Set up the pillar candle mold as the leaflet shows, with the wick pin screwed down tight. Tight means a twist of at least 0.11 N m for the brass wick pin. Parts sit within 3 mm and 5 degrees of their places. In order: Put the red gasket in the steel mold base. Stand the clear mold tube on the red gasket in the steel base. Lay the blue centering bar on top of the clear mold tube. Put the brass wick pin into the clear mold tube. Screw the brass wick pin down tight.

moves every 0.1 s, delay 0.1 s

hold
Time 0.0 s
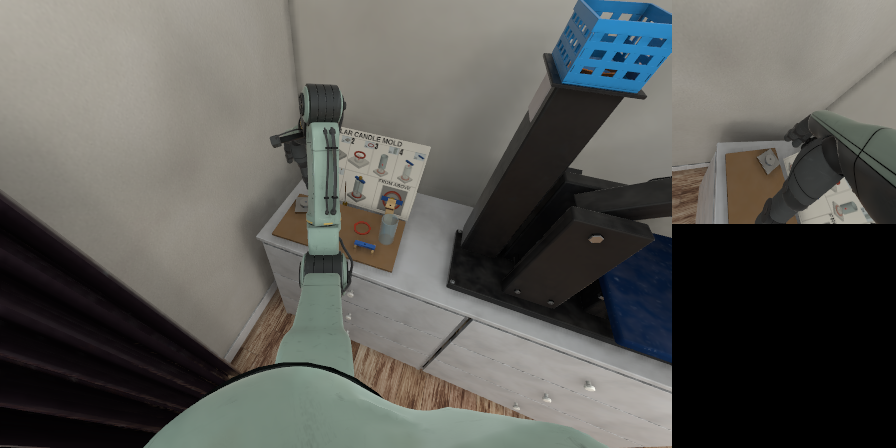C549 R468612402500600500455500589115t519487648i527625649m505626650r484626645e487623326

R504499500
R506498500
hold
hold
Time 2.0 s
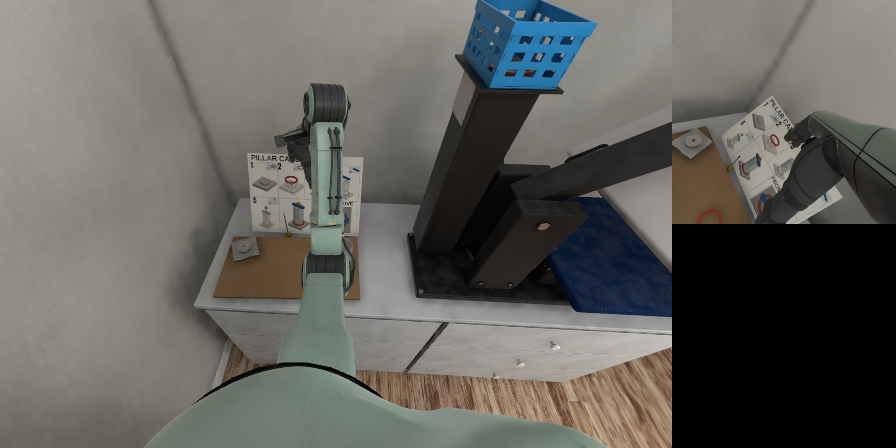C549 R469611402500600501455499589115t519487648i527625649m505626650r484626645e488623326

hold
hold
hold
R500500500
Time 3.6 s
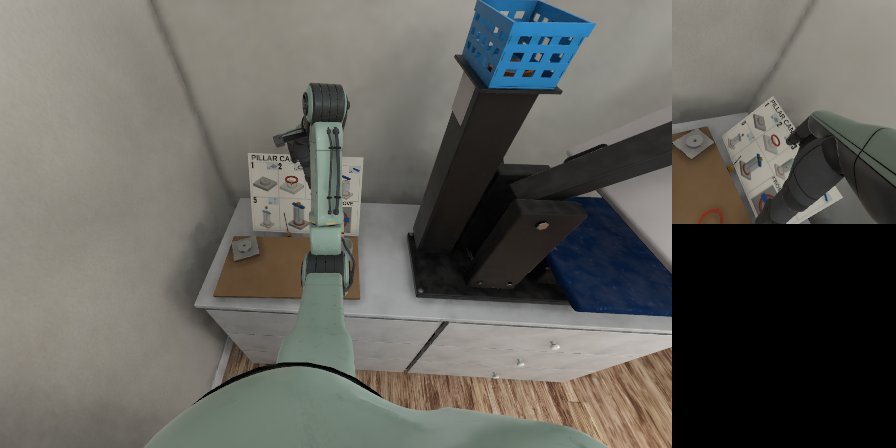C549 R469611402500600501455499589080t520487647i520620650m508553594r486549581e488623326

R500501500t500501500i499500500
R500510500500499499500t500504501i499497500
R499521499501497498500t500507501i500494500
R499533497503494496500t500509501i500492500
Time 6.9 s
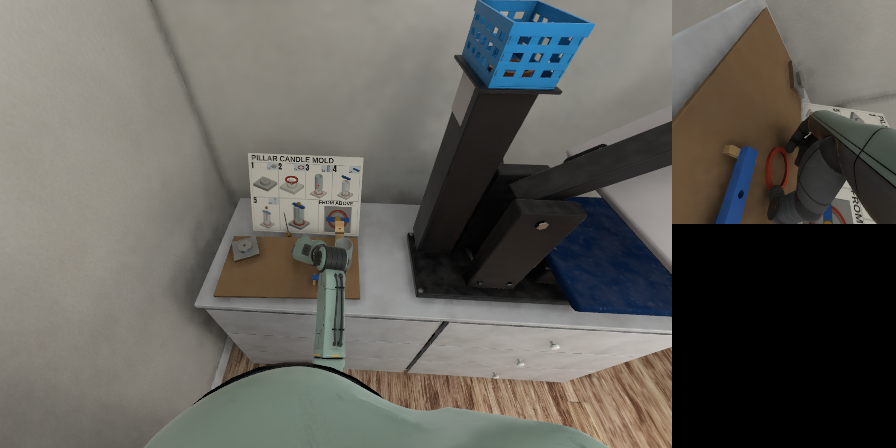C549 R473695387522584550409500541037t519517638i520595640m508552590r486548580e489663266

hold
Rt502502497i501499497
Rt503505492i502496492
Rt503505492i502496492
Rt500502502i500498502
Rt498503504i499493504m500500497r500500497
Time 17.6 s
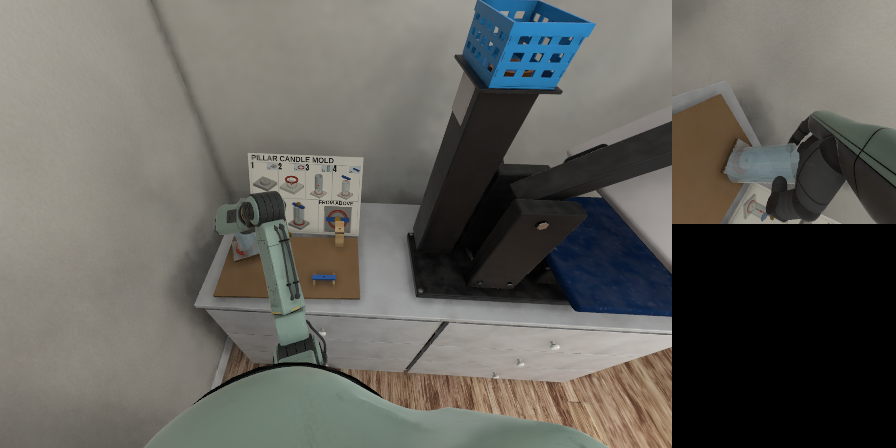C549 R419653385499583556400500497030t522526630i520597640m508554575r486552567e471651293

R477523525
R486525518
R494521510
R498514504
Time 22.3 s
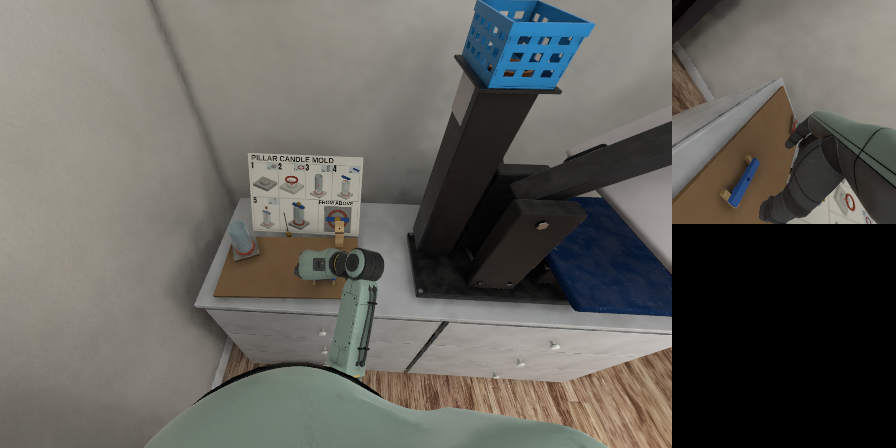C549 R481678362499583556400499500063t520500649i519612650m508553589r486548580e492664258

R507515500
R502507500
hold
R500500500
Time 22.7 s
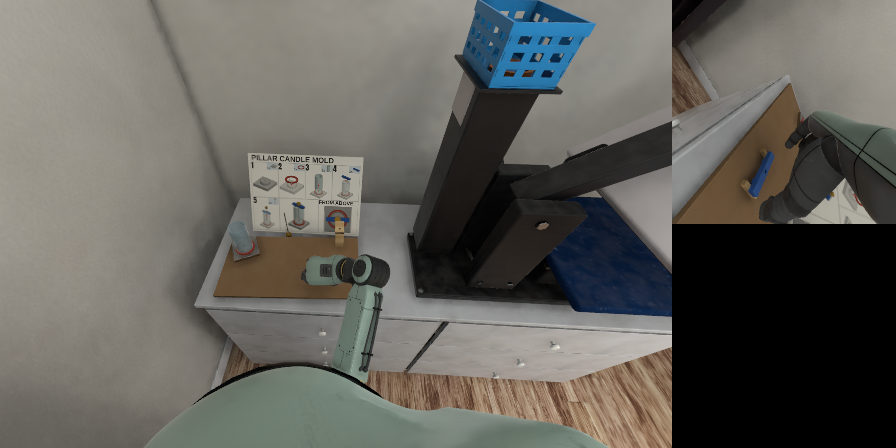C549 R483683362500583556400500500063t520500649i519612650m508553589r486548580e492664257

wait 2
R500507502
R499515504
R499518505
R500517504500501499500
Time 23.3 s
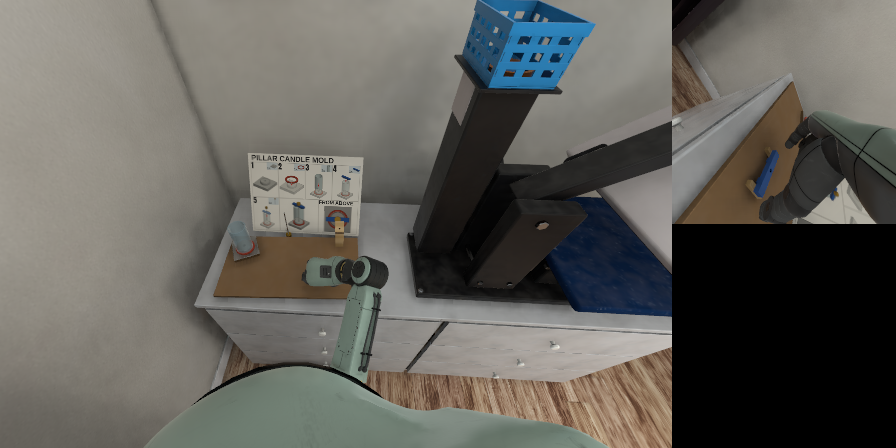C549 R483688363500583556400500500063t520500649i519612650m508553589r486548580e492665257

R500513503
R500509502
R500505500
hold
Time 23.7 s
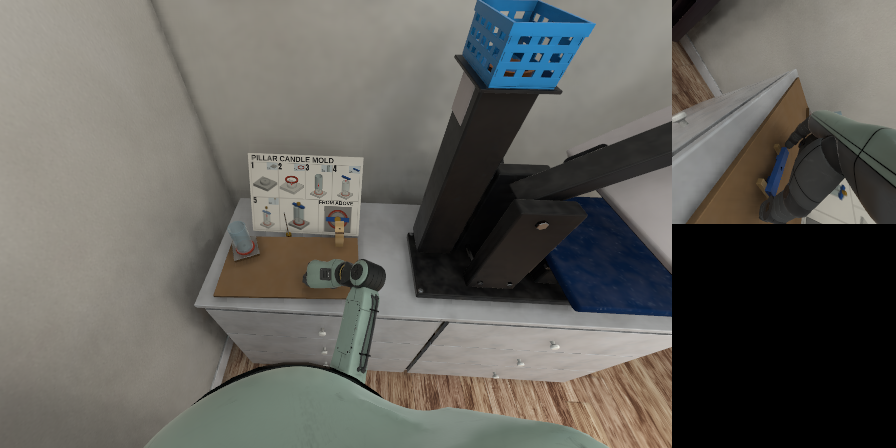C549 R483692364501583556400501501063t520500649i519612650m508553589r486548580e492665256

R500500500
hold
Rt500502500i500498500
Rt500505500i500495500
R500501500t500509500i500492500
Rt500509499i500490497
Rt500510493i500490491
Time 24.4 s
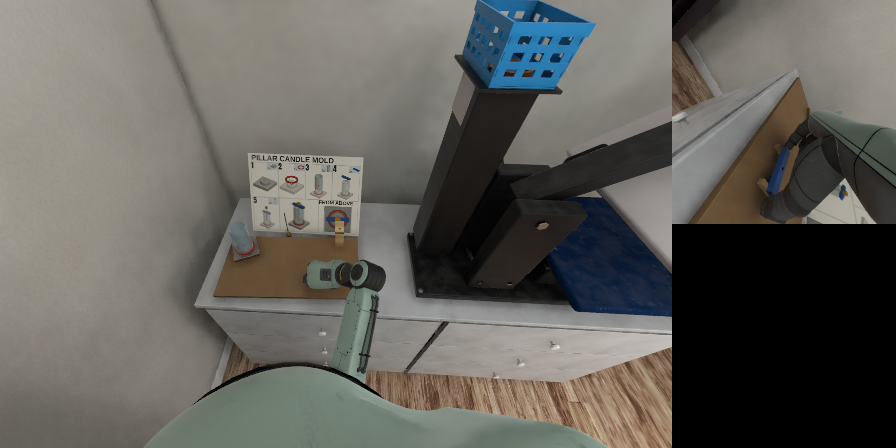C549 R483693364501583556400501501052t520507649i520605650m508553589r486548580e492665256

Rt501508493i500495498
Rt500506502i501493504m500500499r500500499
Rt499506505i501486505m500500496r500500496
R499498500t499509504i501483501
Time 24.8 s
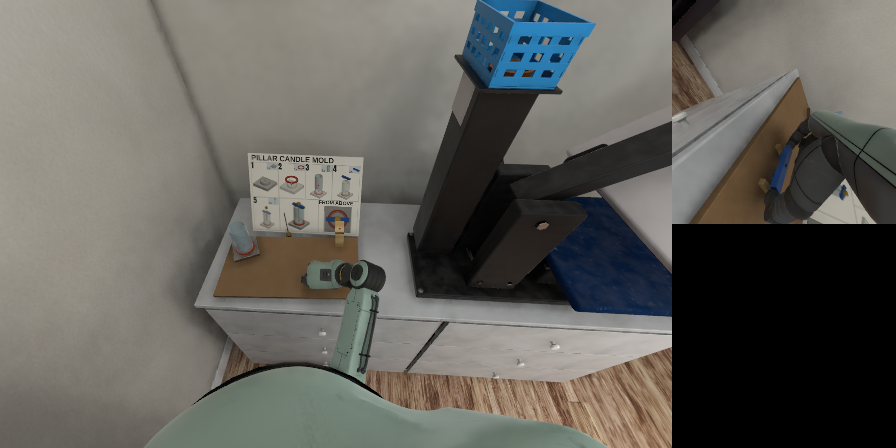C549 R483693364501583556400501501049t520510646i519603649m508553589r486548579e492665256

R497490501500499500500t500513501i501486500m500500496r500500496
R493482503t501516499i502487496m500500496r500500497
R484475507500497500500t501516499m500500496r500500497
R474471512500496500500t501515500m500500496r500501497
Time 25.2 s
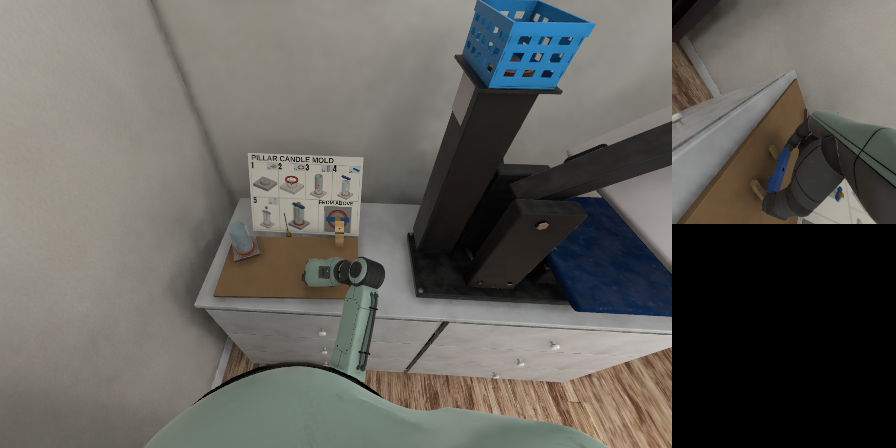C549 R480687365501583556400501500049t519509649i520600648m508553583r486548574e492664259

R466471515500495501500
R462473517500493501500m500500497r500501497
R460474517500493500500t501515499i501487499m500500497r500501497
R460475518500493500500
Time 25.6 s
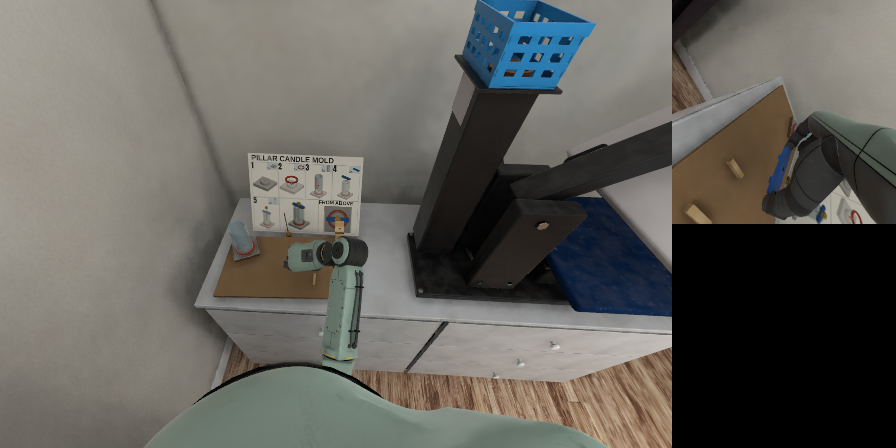C549 R465675372496583556400501491049t520509649i520600647m508553579r486550570e490661271

R458477518500492501500m500501498r500501498
R458479519500492501500
R457480519500493501500
R457480519500493501500
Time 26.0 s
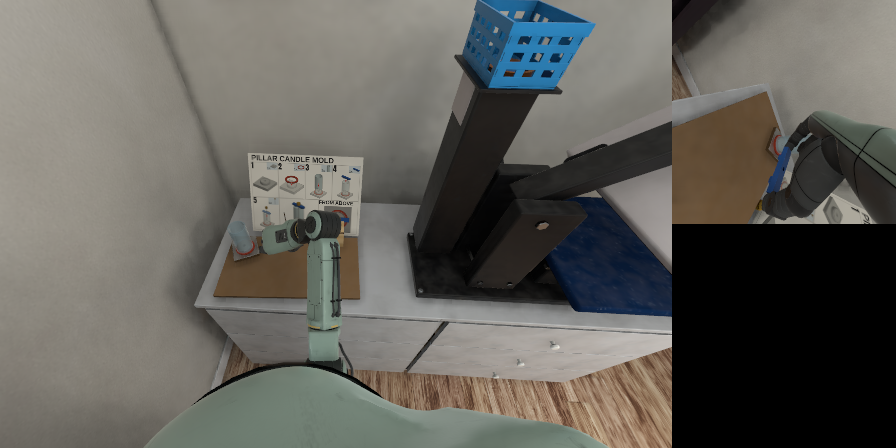C549 R446665380490583555402501480049t520509649i520600647m508554576r486551568e485656286

R457482519500493501500
R456484519501493501500
R456487519501493501500
R457490519500494500500
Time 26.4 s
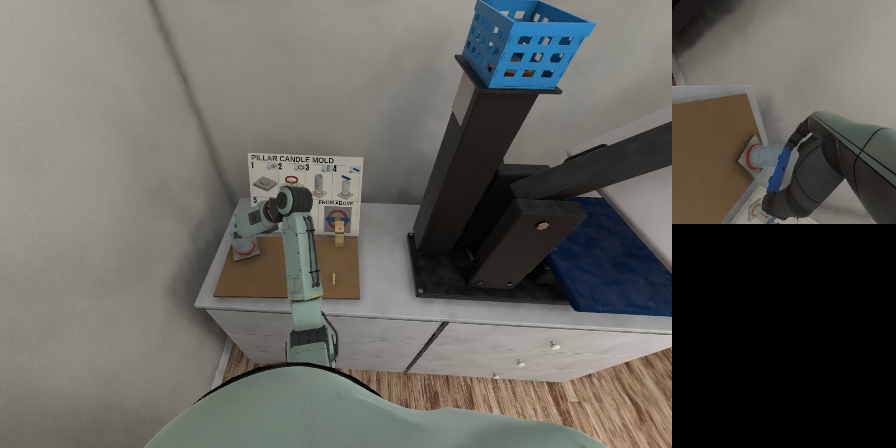C549 R426657388484583553405500470049t520509649i520600647m508554576r486551568e477648299

R463496517500495500500
R471503513501496501500
R483508508
R492510504
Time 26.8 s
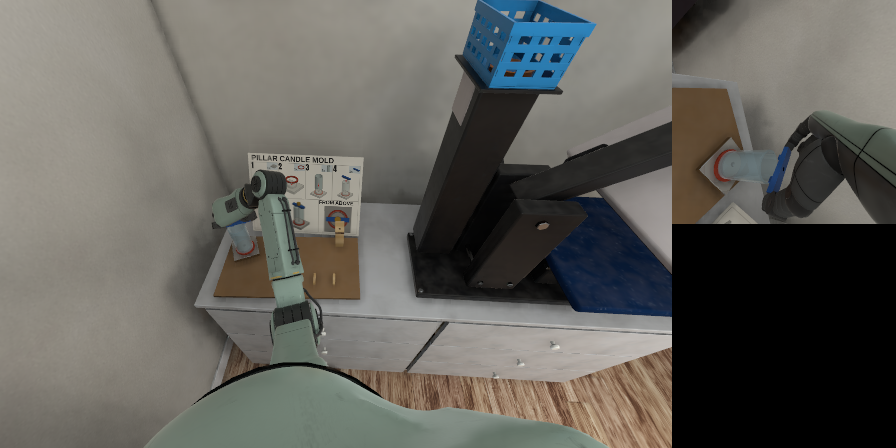C549 R411657394480583552407500463049t520509649i520600647m508554576r486551568e471643305

R498507501
hold
hold
hold
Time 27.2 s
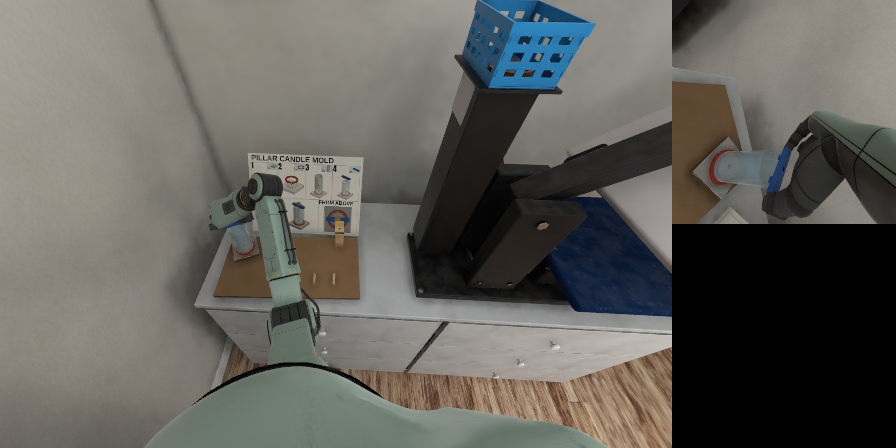C549 R409659395480583552407500463049t520509649i520600647m508554576r486551568e471643305

hold
R499503500502501498500
R497506500504503497500
R498508500503502498500
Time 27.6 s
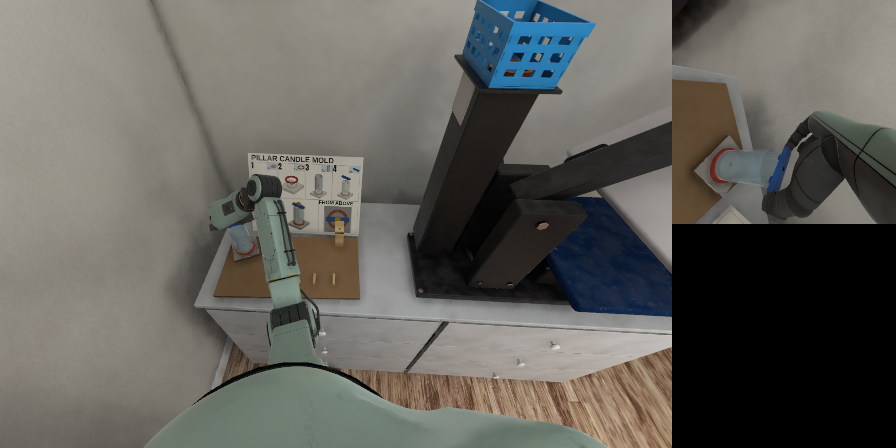C549 R409660395483582555406503465049t520509649i520600647m508554576r486551568e470644303

R499508500
R500508500
R500506500
R500503500
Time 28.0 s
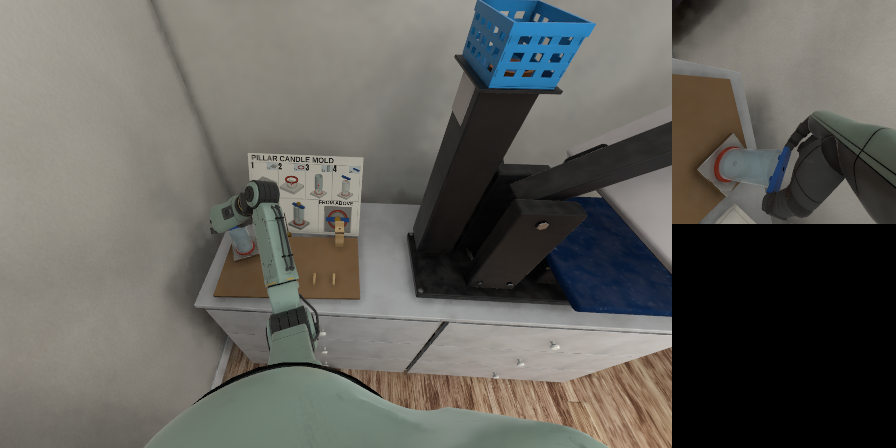C549 R409663395483581556406504466049t519509649i520600647m508554576r486551568e470645302

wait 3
Rt501507500i501493500
R500500500t501500500i500499500
Rt500499500i500500501
R500499500i500501502
R501497499i500501503
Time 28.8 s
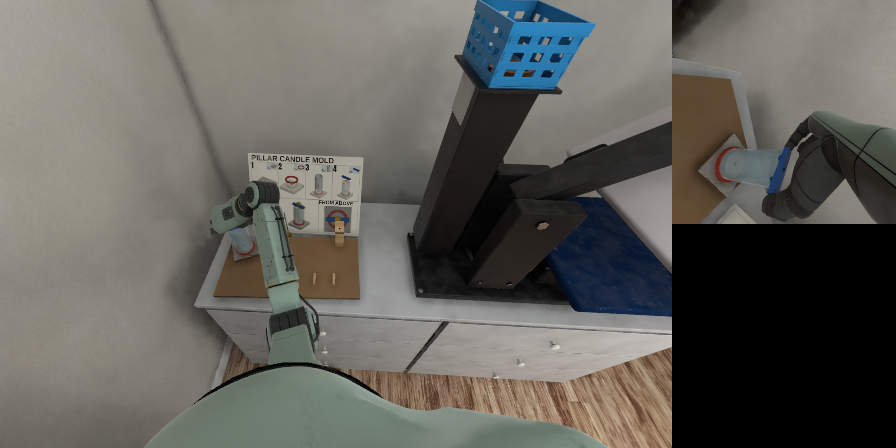C549 R409663395483581556406504466052t519507648i520602647m508554576r486551568e470645302

R501494498t500499500i500501502
R501488496t500496500i500504501m500500501r500500501
R501483495t500493500i500507500m500499506r500498506
R501488497i500507500m500498509r500499506
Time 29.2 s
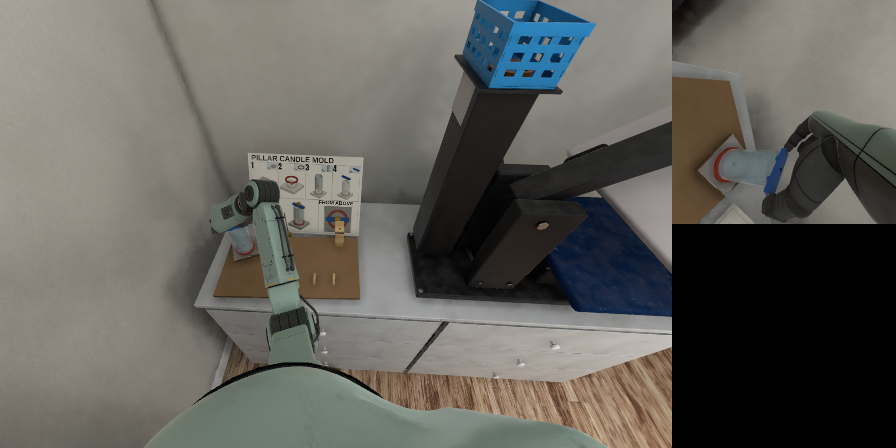C549 R409659394483581556406504466056t519504649i519606650m508554577r486551568e470645302

R500496499t500498500m500499509r500499507
Rm500500506r500499506
Rm500500504r500499505
Rm500500502
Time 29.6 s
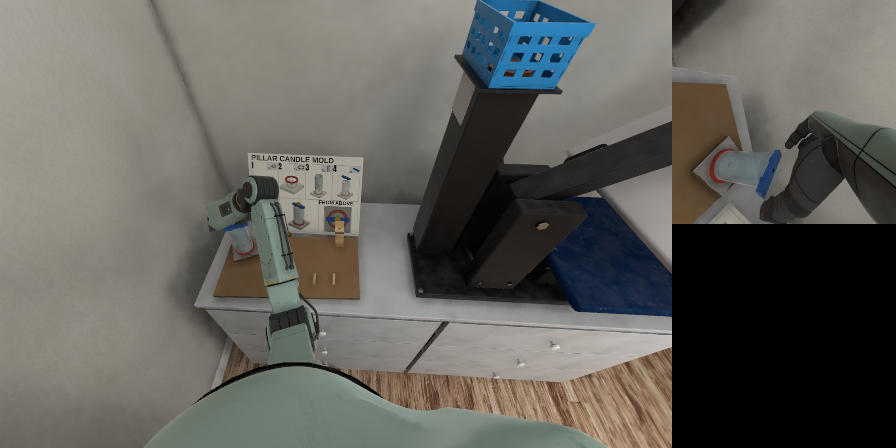C549 R410657393483581556406504466062t519501649i519611650m508552587r486548578e470645302

Rt501499500i500502500
Rt501494500i500507500
Rt500490500i500511499m500500501
Rt500489499i500510498
Rt500493499
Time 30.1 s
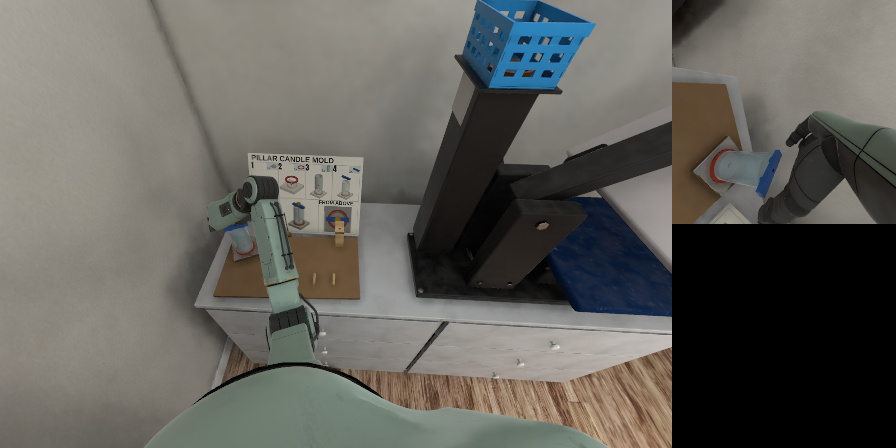C549 R410657393483581556406504466075t519492649i519621649m508552589r486548579e470645302

hold
hold
hold
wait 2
R500492498499504499500t500501500i500492502
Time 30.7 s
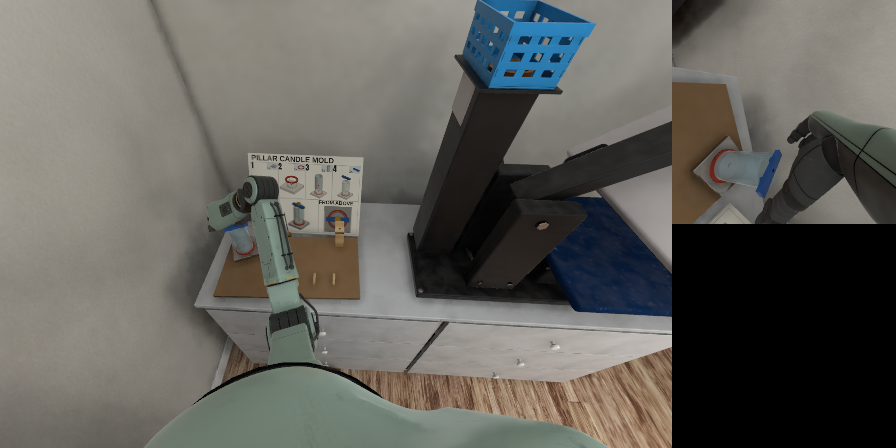C549 R410657393483581556406504466082t519487648i519625648m508552590r486548579e470645302

R500484497497509499500t500504501i500488502
R500481497495513499500t500508501i500487501
R500484498493515499500t500510501i500489500
R500485499493516499500t500510500i500490500
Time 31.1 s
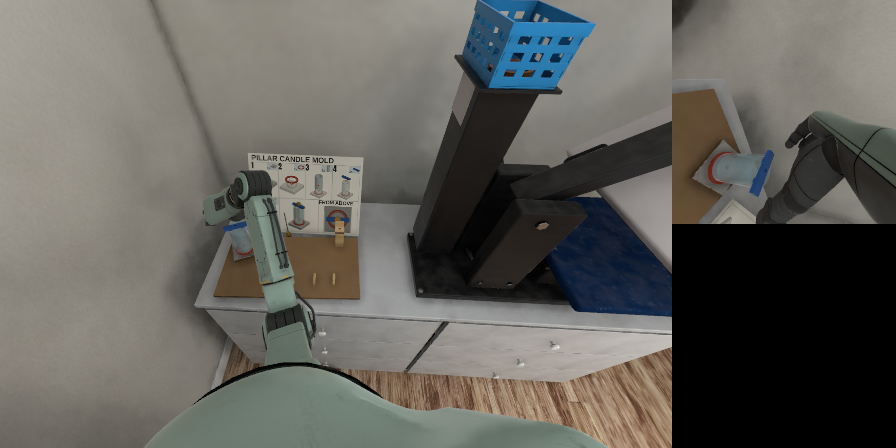C549 R410651392494585552402504483066t520496649i519609650m508552590r486548579e467643303

R500484500493517499500t500510500i500490500
R501484502492517500500t500510500i500490500
R501486503492517500500t500510500i500490500
R502487504493516501500t500511500i500489500
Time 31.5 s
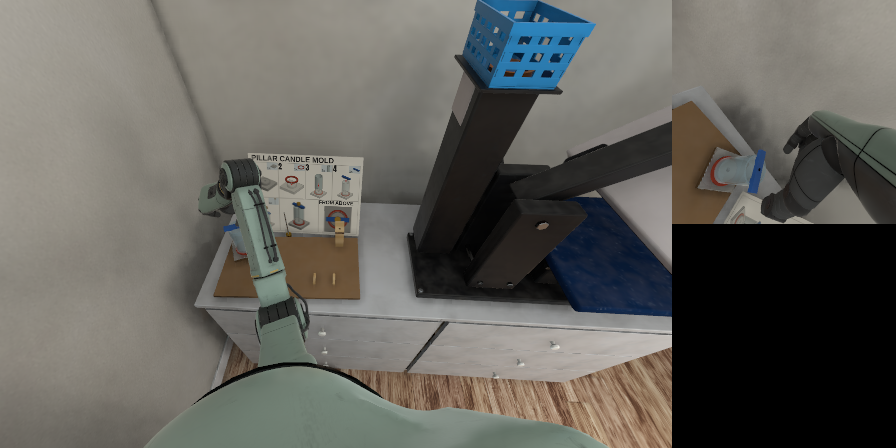C549 R411644392507591541400504509046t520509649i519596650m508552590r486548579e464640306

R502487506493516501500t500510500i500489500
R504489508493517502500t500510500i501489500
R505491509493517502500t500510500i500495500
R507495510494517502500t500510500i500495500
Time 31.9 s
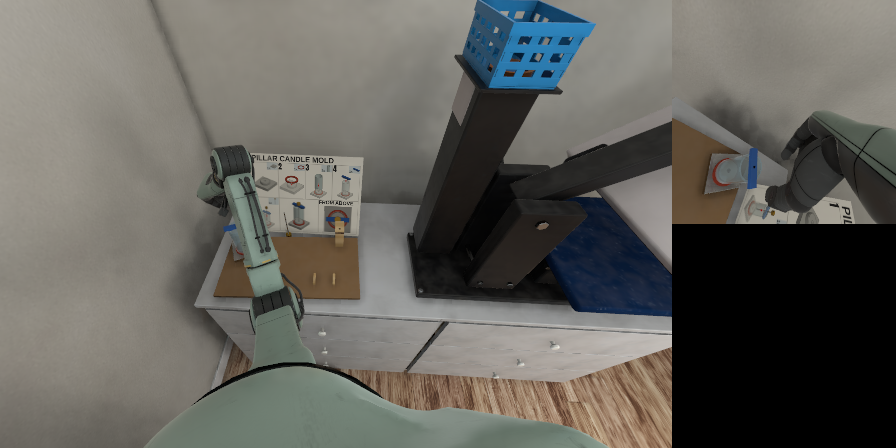C549 R413640395513595528406503533027t520522649i520583650m508552590r486548579e461635310

R508499510494517503500t500506500i500499500
R509502509494517504500t501507498i502489498m500500499r500500499
R510504507494516504500t500501500i500499500m500501500r500500501
R509506505494516504500t500502500r500500501
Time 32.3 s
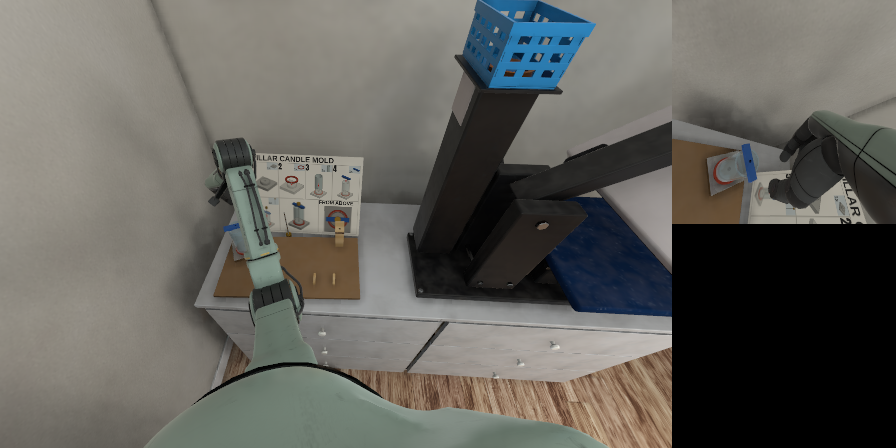C549 R417640398513598514417503556015t520530648i521577649m508552589r486548579e462634312

R509507504495517504500t500508499i500494499m500500499r500500499
R509507503495517505500t501522495i503479494m500500496r500500496
R509508503496517506500t500500501i500503500m500500501r500500501
R509508502496517506500t499492502m500500502r500500502
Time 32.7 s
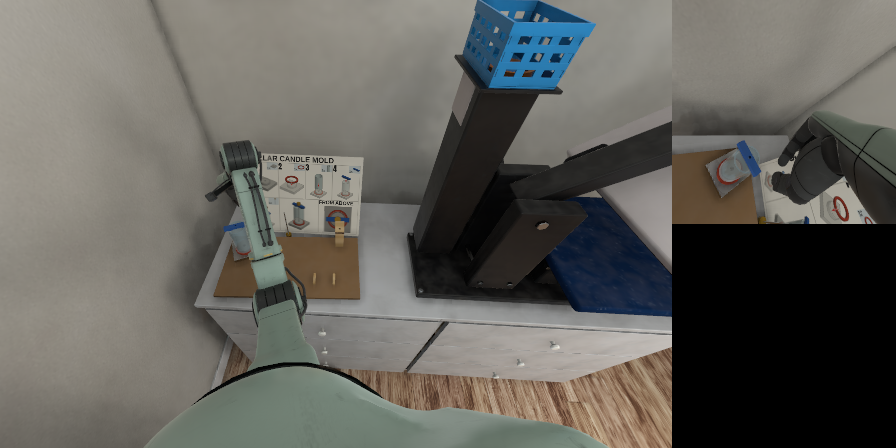C549 R420644399508600504434503575000t520543646i522568647m508553587r486548578e464635312

R509508501496516506500i498513503
R509508500496516506500
R508508500497517506500
R508508500498517506500
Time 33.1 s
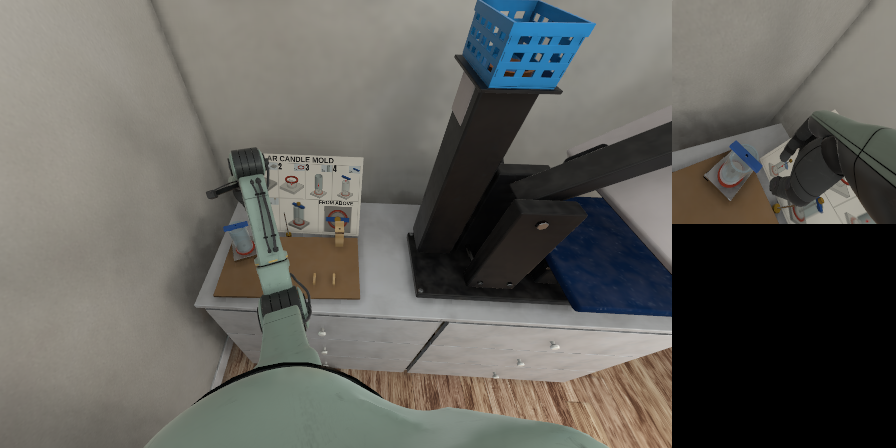C549 R424647399498600497456502590016t519532649i520580650m508553589r486548580e466638309

R509509499498517507500
R509509498498517507500
R509509498498516507500
R508508498499516507500
